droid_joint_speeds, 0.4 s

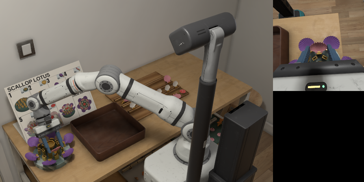R joints -40 58 64 20 83 -146, 481 446 113, -51 1 -86, 2 100 0, 52. Torso joints 512. Base. Camera -575 844 1205, 62 -52 -59, -64 -77 0

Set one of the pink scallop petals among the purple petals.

[0.00, 0.00, 0.01, 0.00, -0.01, 0.00, 0.63, 0.000, 0.000, 0.000, 0.000]
